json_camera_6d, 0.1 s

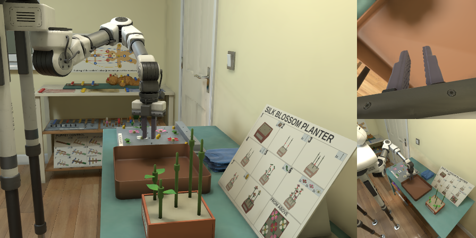R -104 56 1221, -2 97 23, 98 7 -20, 20. Base. Camera 466, 2 -97 -23
{"arm": {"position": [-0.104, 0.056, 1.221], "rotation": [0.211, -0.216, 0.953, 0.977, 0.066, -0.202], "gripper": 0.020}, "base": [0.000, 0.000, 0.000]}

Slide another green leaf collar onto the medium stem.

{"arm": {"position": [-0.117, 0.055, 1.275], "rotation": [0.199, -0.225, 0.954, 0.980, 0.071, -0.187], "gripper": 0.020}, "base": [0.000, 0.000, 0.000]}
